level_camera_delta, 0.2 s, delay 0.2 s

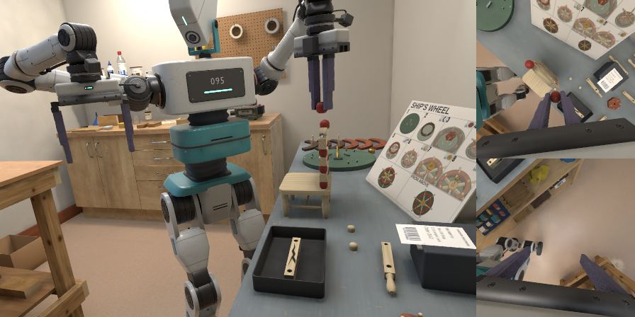R -344 146 730, 0 100 0, -88 0 -48, 128. L 200 86 777, 0 100 0, 59 0 -81, 25. Base. Camera 392, -2 25 97, 100 9 0

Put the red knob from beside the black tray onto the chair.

R500500500 L501553503500493500475 B500500500
